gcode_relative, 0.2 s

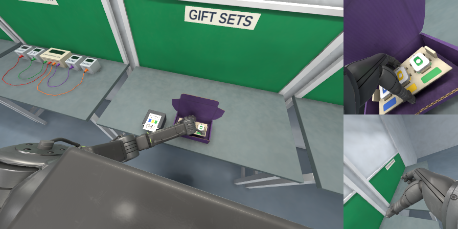R 396 -468 605, 93 -5 -37, -5 -100 2, 81, tips 13 -10 103, 18 89 104, 3 90 105, -11 90 102, -24 88 86. L 504 3 36, 3 -6 -100, -100 -1 -3, 81, tips 13 12 103, 17 -85 105, 3 -87 105, -10 -85 102, -24 -82 89. Base. Head 17 57. Camera 119 18 745, 51 16 -84, 29 -96 0

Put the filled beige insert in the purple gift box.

T2 G91 G1 X-0.1 Y-0.1 Z-10.1 A0.0 B0.0 C0.0 S70.2
